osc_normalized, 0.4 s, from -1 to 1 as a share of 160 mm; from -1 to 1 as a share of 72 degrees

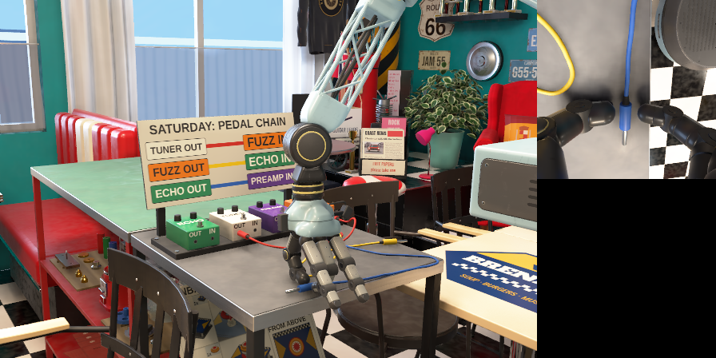R 587 87 6, -9 1 -100, -98 17 9, 24, tips 0 -25 158, 30 125 157, 0 23 160, -30 125 157. Camera -167 787 436, 77 -61 -21, -62 -79 1

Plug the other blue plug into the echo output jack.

[-0.005, -0.001, -0.017, 0.000, 0.000, 0.007, 0.71, 0.000, 0.015, 0.004, 0.000, 0.000, 0.000, 0.000, -0.015, 0.000, 0.000, 0.000, 0.000]
